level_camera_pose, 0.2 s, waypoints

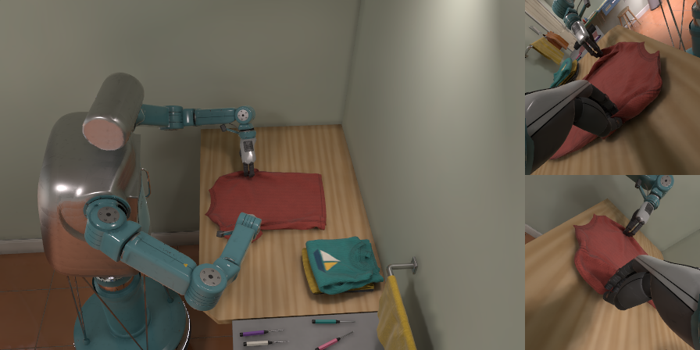R -28 1421 1118, 0 100 0, 11 0 99, 0, tips 16 42 123, 22 57 125, 5 57 124. L -37 1426 1442, 0 100 0, -22 -1 98, 0, tips 15 -40 123, 21 -55 124, 4 -56 123. Base. Camera 2220, 1 71 71, 100 -2 0
R493855530500600500511500599000t500500500i500500500m500500500 L491856611500600500478499598000t500500500i500500500m500500500 B500500500

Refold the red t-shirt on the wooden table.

R492847530500600500512500599000t501512495i498491496m499497499 L491852610500600501478499598000t501487495i499510496m500503499 B500499500
